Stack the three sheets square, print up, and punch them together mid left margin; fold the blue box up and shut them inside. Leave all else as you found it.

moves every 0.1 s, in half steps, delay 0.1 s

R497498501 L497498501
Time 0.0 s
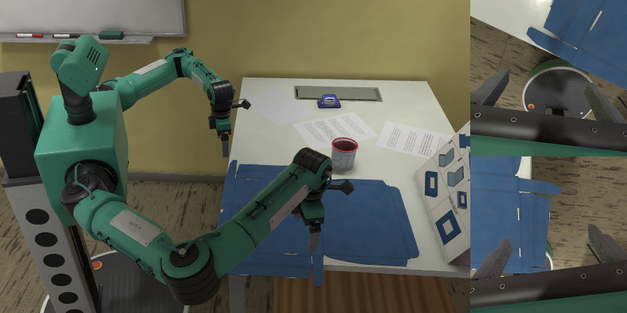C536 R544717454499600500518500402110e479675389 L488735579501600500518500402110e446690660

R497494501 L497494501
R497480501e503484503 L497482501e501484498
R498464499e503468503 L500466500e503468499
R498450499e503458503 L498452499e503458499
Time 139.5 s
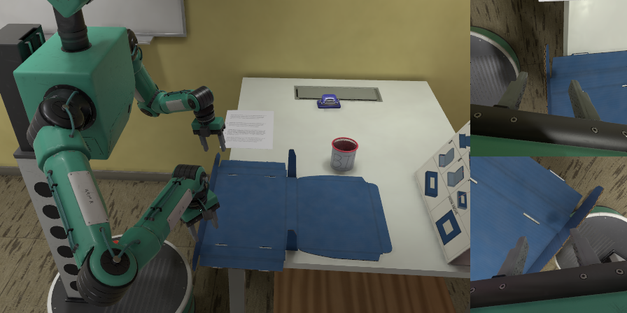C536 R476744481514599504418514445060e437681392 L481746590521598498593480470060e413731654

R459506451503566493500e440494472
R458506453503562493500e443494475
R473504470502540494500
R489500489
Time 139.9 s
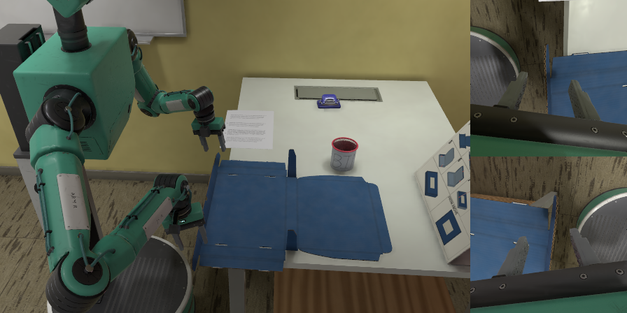C536 R468746471520598499403520486060e425679386 L481746590521598498593480470060e413731654

hold
hold
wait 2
R497500503
L497500501
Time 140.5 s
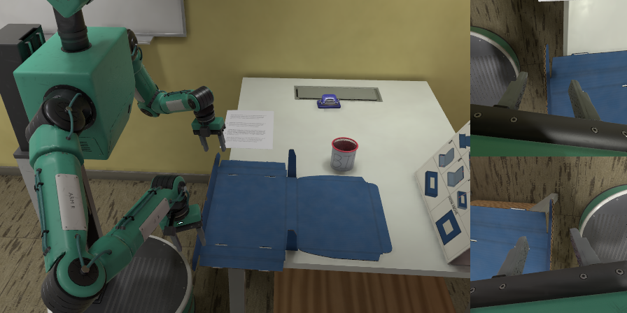C536 R468746470520598498403520489060e423679385 L481746590521598498593480470060e413731654

hold
hold
hold
R501514498 L503522503
R504530495 L507544503
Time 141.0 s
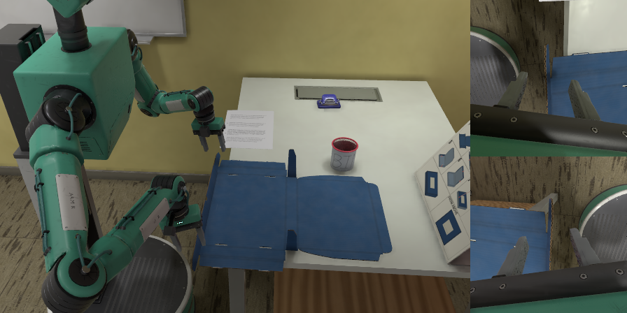C536 R468746471520598498403520489060e423679385 L481746590521598498593480470060e413731654

R505536493 L507556503
R505534493 L510550502500500500480
R505536493 L520528499
R507534494498500499480 L527504496500500500460
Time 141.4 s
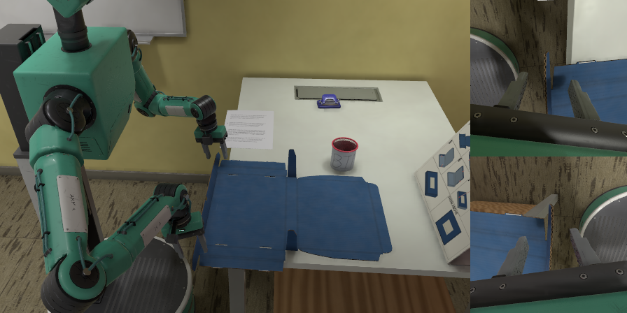C536 R469753469520598498403520489060e422681386 L483756590520598498593480470050e410731654

R519518495 L521494496500500500460
R529500498500500500460 L510496497501504498500
R522492500501500498460 L511496494505524498500e527486513
R510494502500496500500 L522492487509544499500
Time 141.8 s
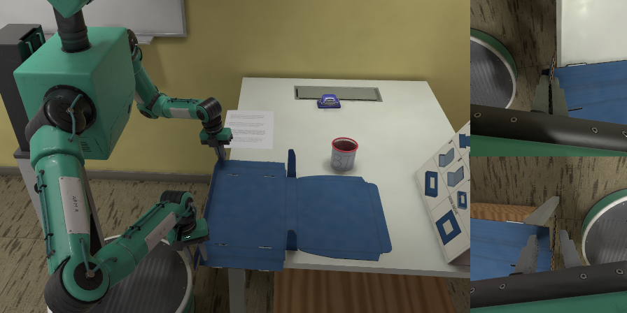C536 R473757468520598498403520489019e423683387 L487757590520598498593480469002e413732652

R515496506496476500500 L530492484512556498500
R527494508489454500500e531492508 L529492481512560498500
R531490514487442499500 L526492478511560500500
R531490514487442501500 L521492474511558500500
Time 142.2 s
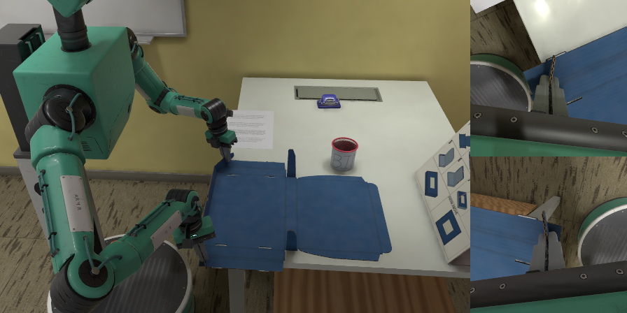C536 R477757469520598498406519472002e427682388 L493755586521598498575483436002e424727655

R529492518488442502500 L518492471511558500500
R528492522487442499500 L514492469511558500500
R525494525487442499500e543492517 L513494468512558498500
R521494528487442499500 L509496467511558500500
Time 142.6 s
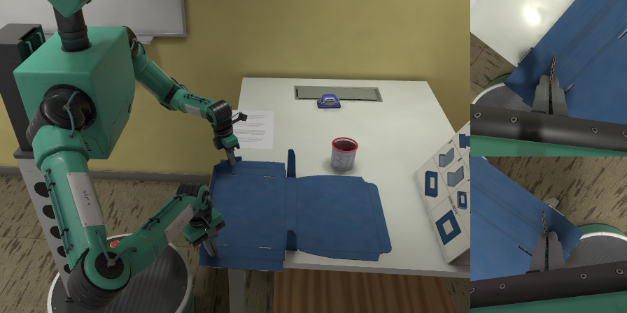C536 R483755473520598498426514434002e434681391 L497754580521598498541490409002e435724655

R520494530487442501500 L505494465511558500500
R515496532487442501500 L501496464511558500500
R513498533487442501500 L497498464511558500500
R507498535487442501500 L493498465511558500500
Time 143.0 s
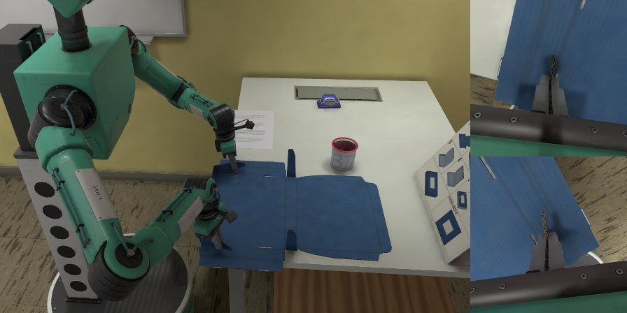C536 R488754479521598498461506408002e443680395 L499754573521598499500499400002e444721653

R505498536488442502500e542490525 L488498465511560500500
R500498537488442502500e542488525 L485498466511560500500
R497500535487442501500e539490526 L482498469512558498500
R492502536487442501500e536494527 L480500470510558497500
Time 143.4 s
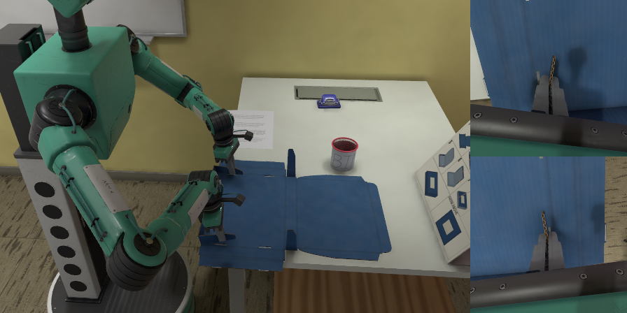C536 R489754486520598498502498400002e451678401 L497754566521598499458508410002e452719650

R489502534487442501500e535492527 L476500473509558499500
R487502533487442501500e536492529 L474502474511560500500
R483504532487442501500e532494528 L470502477511560500500
R479506530487442501500e532492528 L471502482509556499500
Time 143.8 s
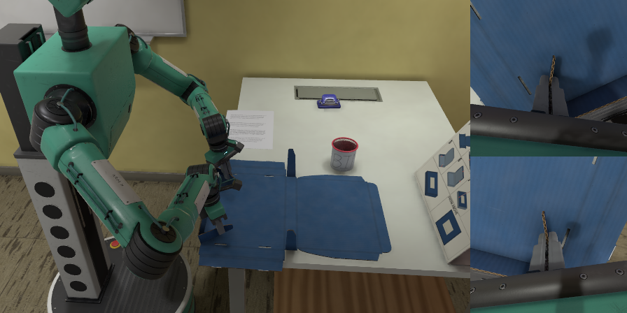C536 R487755494521598498543489411002e458677406 L493755560521598499425515436002e457716648

R476506527487440501500 L480500490506536500500
R476506523487446501500 L494498498500510500500
R481504514491466501500 L510494508493478501500
R492500503497490501500 L521492517488452502500
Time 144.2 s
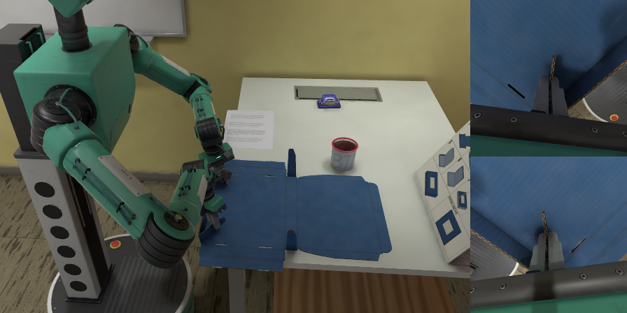C536 R483756500521598499576483437002e464675411 L489756557521598499411519458002e460714647

R509498488504522501500 L525490523487440501500
R520496478509548499500 L526492526487438501500e478508513
R523494470512560498500 L523492529487438501500e477508515
R520494467512562498500 L520494532487438501500
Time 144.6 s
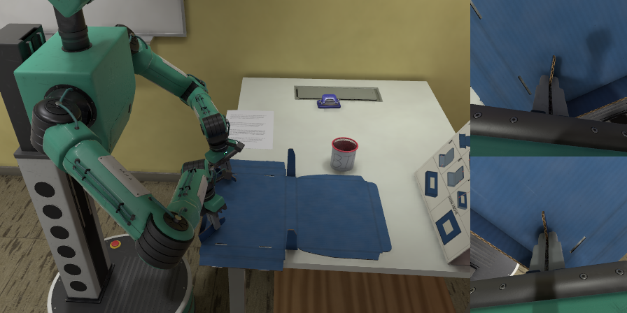C536 R484755498521598499569485429002e463676410 L494755561521598499434513426002e456716649

R517496464512562498500e472506474 L515496534487440501500
R512496464512562498500 L511496537487440501500
R508496462512562498500 L509496538487440501500
R505496461512562498500 L506496535488444502500
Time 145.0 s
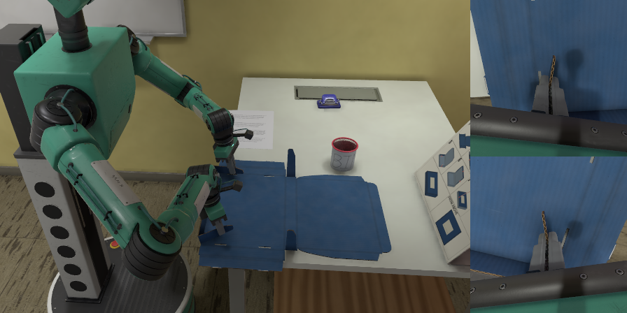C536 R488754491521598498531492405002e456677404 L498754568521598498472504404002e449719651

R500498461512560498500 L503498520493466501500
R500498463512556498500e467502476 L499498508
R499500476507534499500
R499500491503512499500
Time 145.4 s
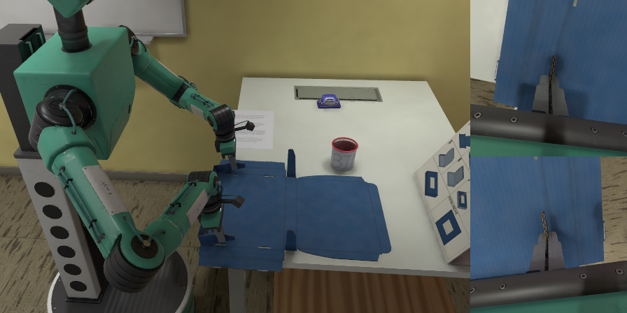C536 R489754484520598498487501401002e448679399 L499754573521598498499498400002e444721653

hold
hold
L498498499499500502500
R499498497 L494498498
R499498497498498499500
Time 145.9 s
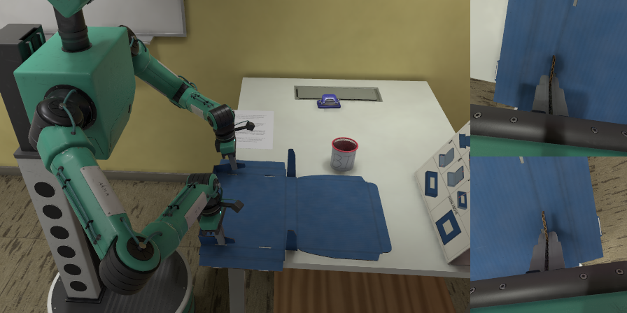C536 R489754483520598498482502402002e447679398 L499754573521598498499499400002e445721653

L492498499
R499498497498498499500 L492498499499498502500
R499498497500498500538 L492498499500498500538
hold
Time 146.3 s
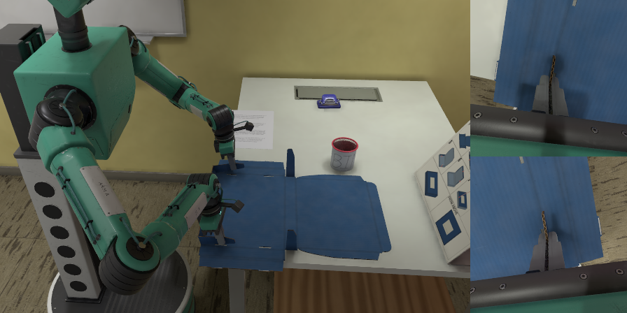C536 R489754482520598498483502402002e447679397 L498754573521598499500499400002e444721652

hold
hold
hold
hold
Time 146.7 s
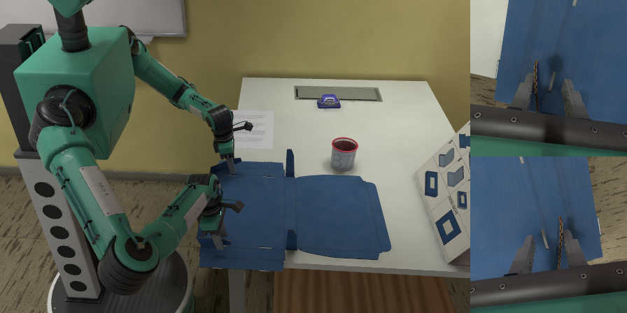C536 R489754482520598499483502401040e447679397 L497754572521598499500499400040e444722652

hold
R490462503 L490464503
R489430500499500502520 L483432504494498498496
R520428487505500515500 L483440510475494488500
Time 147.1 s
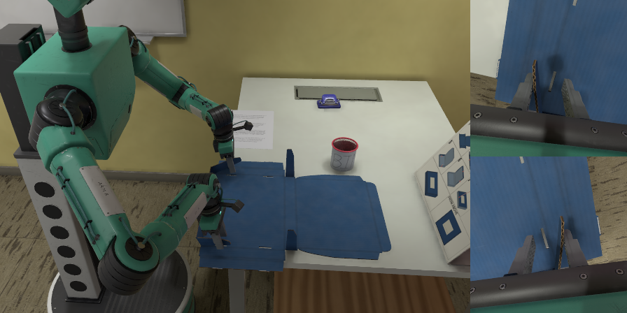C536 R488752482520598499483502401040e447678397 L497751573521598499500499400040e444721653

R560446472512500530500 L487472521457490479500e415476583
R586454472514500540500 L489490528448488473500e384464602
R593454477513498542500 L489490528447486470500
R594456481512494541500 L485492526447484470500
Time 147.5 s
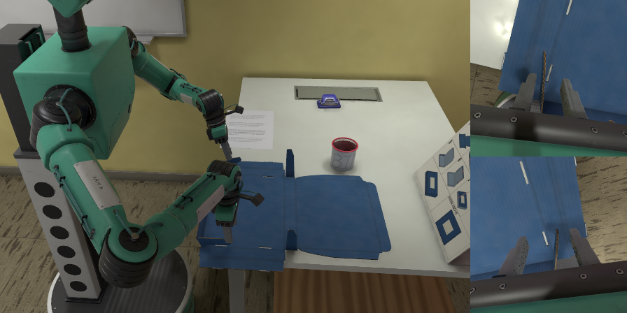C536 R498739478502600505483505402060e449670396 L494743576534591476504473404036e430716666

R594458486512494539500 L481496525449484471500
R594464490511492537500 L477500525453484473500
R594470492513490533500e580494581 L471504525454482471500
R587482494514490529500e574496585 L463514524453478473500e356490494
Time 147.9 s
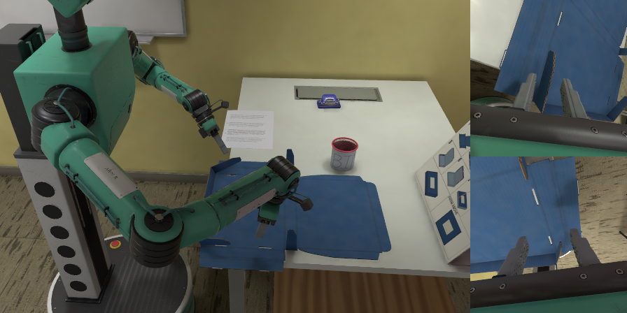C536 R519730475473595513486509401060e463668407 L491742580554569451504440420036e404706681

R581492491513490527500 L453522522455474473500e336512458
R574504488513490522500 L441538519455468478500e314534411
R566512485514492519500 L430554519455462484500
R553520485514494514500 L440560521453460488500
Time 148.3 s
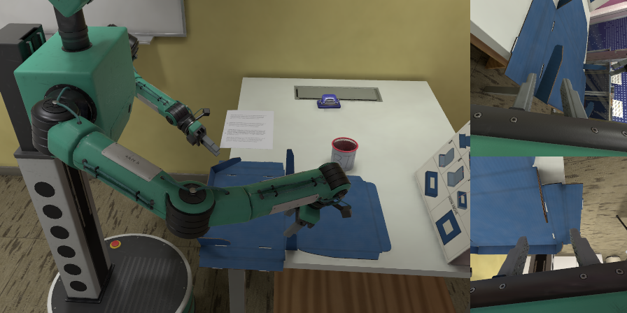C536 R537728474452586520490518402060e477667426 L482746585573539444503416446036e371707673

R545522485511494511500 L462554519450464491500
R528518490506496507500 L493538519444470489500
L515520521441478485500
L517506516458486486500
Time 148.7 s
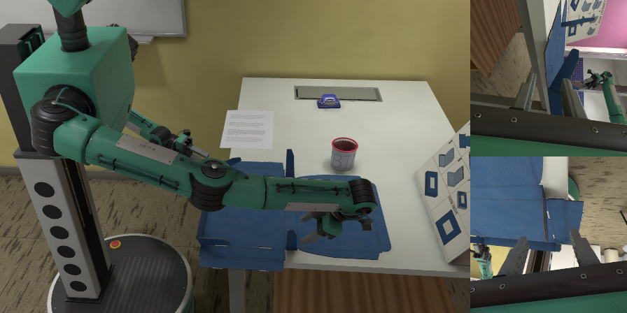C536 R547731472444578527492527404060e486669449 L474757589588514454505402481036e348713651

L508500507
L500498500496498499500
hold
hold
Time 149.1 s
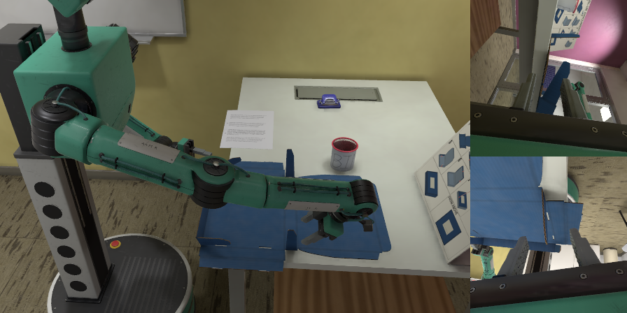C536 R547732471444579526492526404060e487669449 L476758591591500458500400500036e350717649

hold
R496498499
L499498497
hold
R496498499
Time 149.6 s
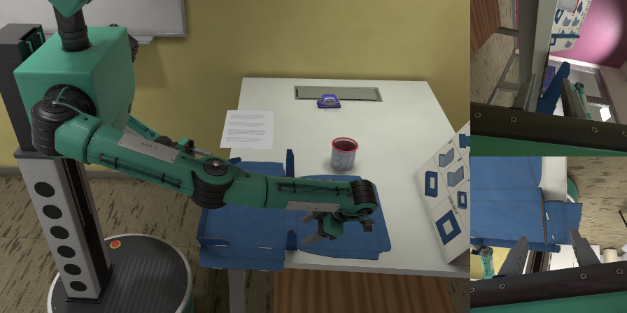C536 R547732471444579526492526404060e487669449 L476758591591500458500400500036e350717648

hold
hold
R486512507 L515500495500500500494
R478528513 L529504492
R473538515 L536504491
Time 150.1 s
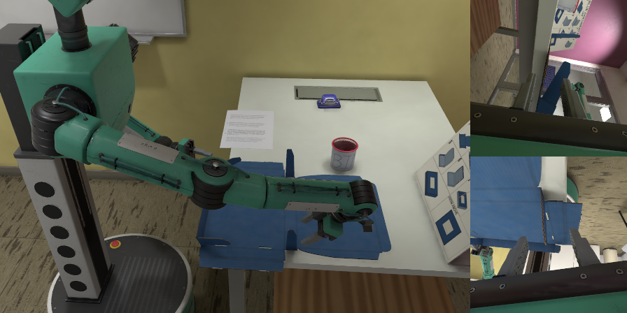C536 R546733471444579526492526404060e486670448 L478758591591500458500400500036e351718648

R474536516 L535502493
R474534516 L536498495
R475532514 L534498496
R484520509 L520498497
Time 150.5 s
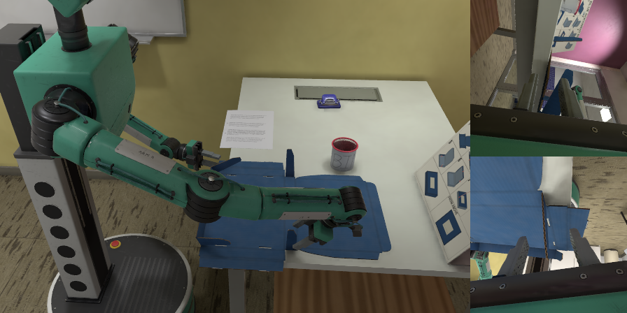C536 R541741475444579525492526404060e483675442 L485759589591500459500400500030e357722647

R491506505501500498460 L504500500500500500470
R497496501501500498460
R498496499500500500460 L498502499
R498498499500500500470
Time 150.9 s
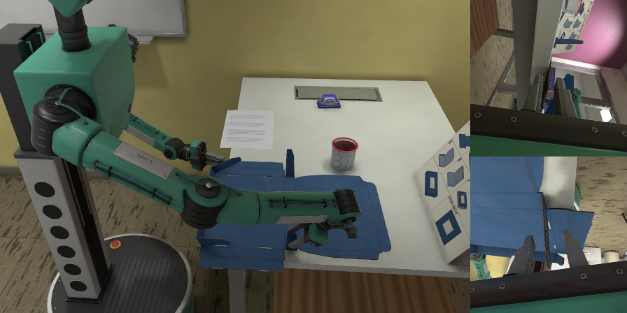C536 R539744476445579525493526404030e481677440 L488759589591500459500400500007e359724647

L500500500
hold
hold
R489498500498500482500
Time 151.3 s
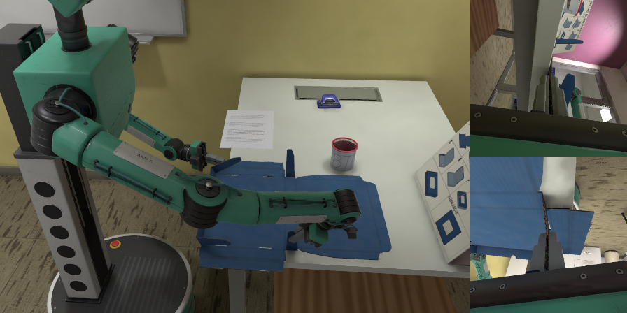C536 R539744476444579525493526404002e482677441 L488759589591500459500400500002e360724647

R480496503494500465500e457486401
R472498500494502457500
R473500502494500457500
R473502502495500457500
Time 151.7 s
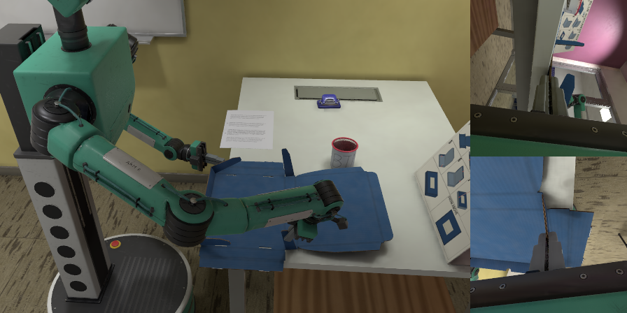C536 R535743476464591522498523403002e475675425 L488759589591499458499400500002e360724647

R473504504495500457500
R473506504495500457500
R473508504494500457500
R473512504494500457500e453496451
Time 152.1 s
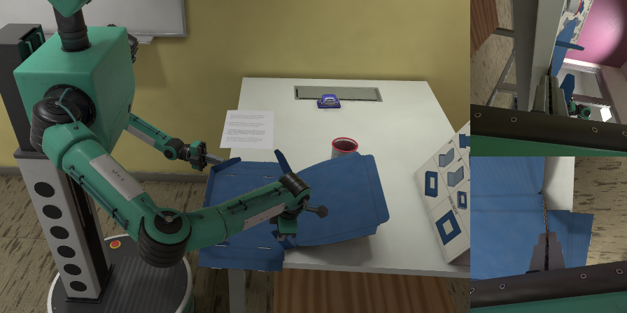C536 R531744477494598519503519402002e464674410 L488759589591499458499400500002e360724648

R473514504495500457500
R474518505495500459500
R474520505494500461500
R474524505494498461500
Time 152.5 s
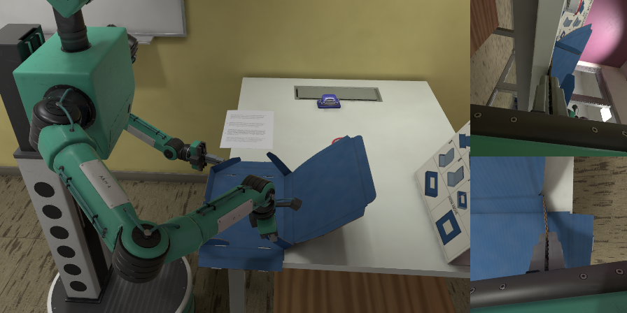C536 R526746477526595515506513401002e453673400 L488759589591499458499400500002e360724648

R474526505493498463500
R476528506493500463500
R479530504495500464500 L501498498504500501500
R481532503495500464500 L501498498522500500500
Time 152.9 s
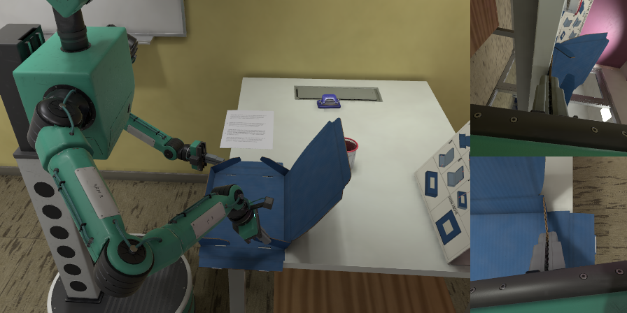C536 R522749478555583510508507401002e445679396 L488759589591500458499400500002e360724647

R483530504494500465500e468542500 L500496496539500498500
R488522504496498479500 L500494496551500497500
L500494494555500498500
L499494493555500498500
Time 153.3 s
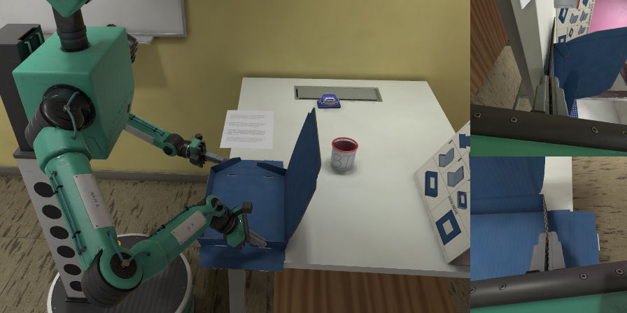C536 R520753479572569508508503400002e438687396 L488757589591509459497404472002e357724645

L499496491555500498500
L499496491555500498500
L499494491556500499500
L499482487555500498500
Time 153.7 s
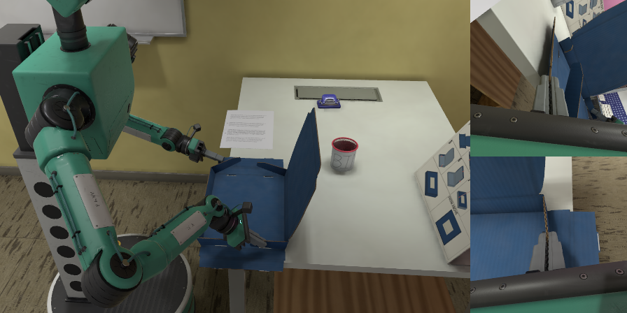C536 R520753479572569508508503400002e438688396 L488755588591520465494421439002e353724639

L498468484553500497500e491508468
R495508502 L499464480551500497500
L501464477551500497500
L500466472551500497500
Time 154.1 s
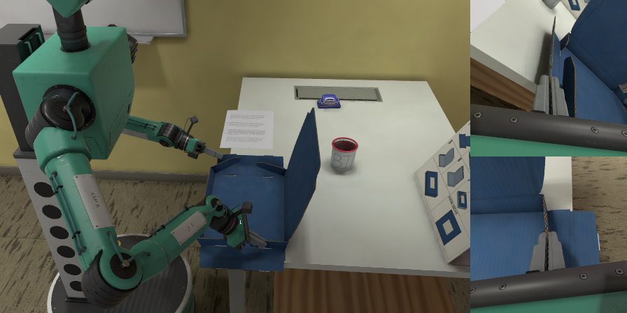C536 R520753478572569508508503400002e438688396 L488749585592529475493449414002e350726632

L499470470551500497500
L499476470553500497500
L499482470553502495500
L498484467553502497500
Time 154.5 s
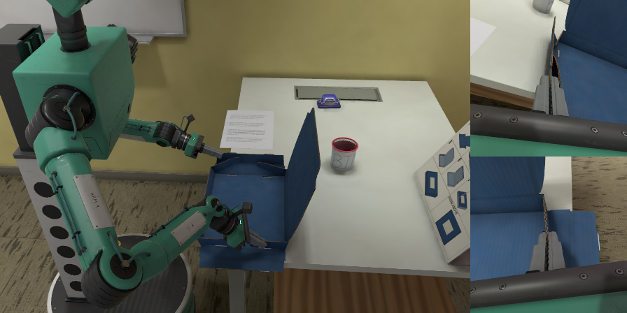C536 R520753478572569508508503400002e438688396 L487744579593534487492485401002e350729623

L498486467553500497500e507514449
L497490469553500497500e507512451
L498496473552500495500
L499498476553502495500
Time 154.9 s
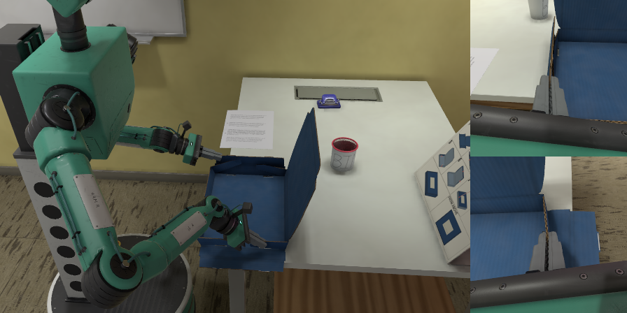C536 R520753478572569508509503400002e438687396 L487742573594533500492523403002e351731613

L499500476553500495500
L499502480553500497500
L498504484553500497500e508506473
L498504488553500497500
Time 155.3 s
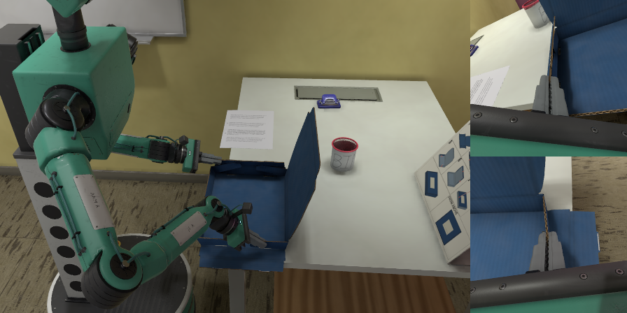C536 R520753478572569509509503400002e438687396 L487742568595527512493558419002e351732603

L497506490553500495500
L499508493555500496500
L498508495555500496500
L499510497553500497500
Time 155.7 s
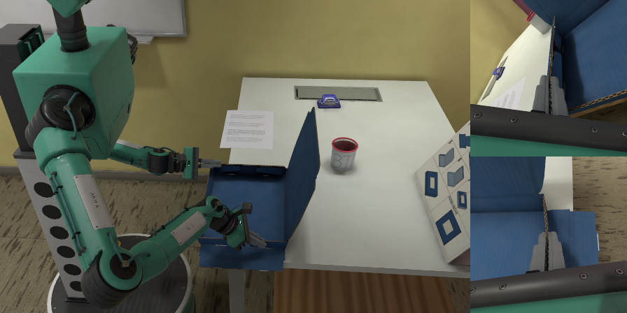C536 R520753479572569509509504400002e438687396 L486744566596518520496584447002e353733601

L498510499550498498500
L500506500533498498500
R497506501499500504500
L499498502
